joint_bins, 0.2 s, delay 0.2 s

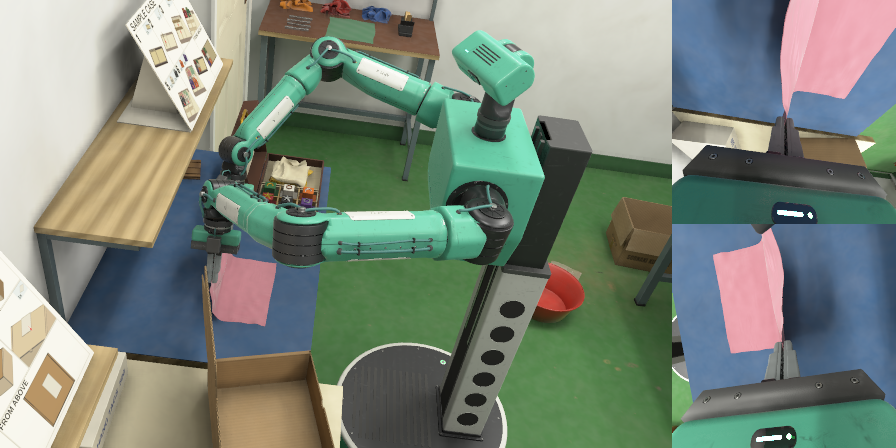R joints 102 18 -128 81 -51 43 -49, 661 -28 894, 0 38 -93, 100 1 0, 2. L joints 96 23 -114 83 86 -88 -30, 657 190 907, 0 38 -93, -100 -1 -1, 2. Torso joints 642. Base. Camera 417 1350 2007, -3 -79 -61, -99 -6 13

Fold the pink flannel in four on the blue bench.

128 128 128 128 128 128 128 7 128 128 128 128 128 128 128 7 128 128 128 128
